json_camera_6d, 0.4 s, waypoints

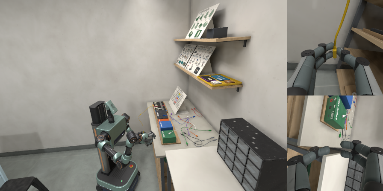R 85 380 1288, 75 26 61, 39 -91 -10, 21, tips 0 -19 129, 12 19 131, -12 19 131. L 0 583 2363, 14 -29 95, 96 -20 -20, 2, tips 0 9 145, 12 -9 147, -12 -10 147. Base. Camera 1800, -8 -93 -35
{"right": {"position": [0.085, 0.380, 1.288], "rotation": [-0.530, -0.315, 0.788, 0.394, -0.914, -0.100], "gripper": 0.021, "thumb": [0.000, -0.019, 0.129], "index": [0.012, 0.019, 0.131], "middle": [-0.012, 0.019, 0.131]}, "left": {"position": [0.000, 0.583, 2.363], "rotation": [-0.244, -0.936, -0.255, 0.960, -0.196, -0.198], "gripper": 0.002, "thumb": [0.000, 0.009, 0.145], "index": [0.012, -0.009, 0.147], "middle": [-0.012, -0.010, 0.147]}, "base": [0.000, 0.000, 0.000]}

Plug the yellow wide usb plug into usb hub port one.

{"right": {"position": [0.085, 0.380, 1.288], "rotation": [-0.530, -0.315, 0.788, 0.394, -0.914, -0.101], "gripper": 0.021, "thumb": [0.000, -0.019, 0.129], "index": [0.012, 0.019, 0.130], "middle": [-0.012, 0.018, 0.131]}, "left": {"position": [-0.013, 0.566, 2.334], "rotation": [-0.424, -0.882, -0.205, 0.889, -0.361, -0.283], "gripper": 0.000, "thumb": [0.000, -0.009, 0.135], "index": [0.012, 0.007, 0.139], "middle": [-0.012, 0.005, 0.140]}, "base": [0.000, 0.000, -0.001]}
